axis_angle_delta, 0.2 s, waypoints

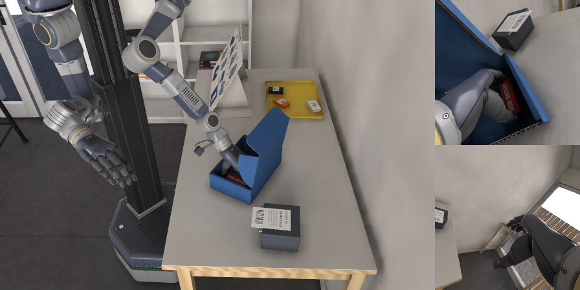R 501 -292 1110, 58 7 -81, 81 11 58, 88, tips 15 -5 125, 21 98 126, 4 98 125, -12 99 122, -28 99 105. L 499 95 824, 1 1 -100, -96 -29 -1, 84, tips 15 2 124, 24 -96 125, 6 -97 125, -11 -43 56, -22 -42 51. Base. Camera 1172 -515 1768, -60 47 -65, 65 76 -5

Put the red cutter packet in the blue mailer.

right position: 0.0 0.0 0.0; thumb: 0.0 0.0 0.0; index: 0.0 0.0 0.0; middle: 0.0 0.0 0.0; ring: 0.0 0.0 0.0; little: 0.0 0.0 0.0
left position: 0.0 0.0 -0.4; rotation: -0.32 -0.94 -0.09 0.2; gripper: 6.9; thumb: 0.1 -1.9 0.1; index: -0.1 1.1 0.1; middle: 0.0 1.0 0.0; ring: 0.1 0.1 0.0; little: 0.1 0.0 0.0
base: 0.0 0.0 0.0
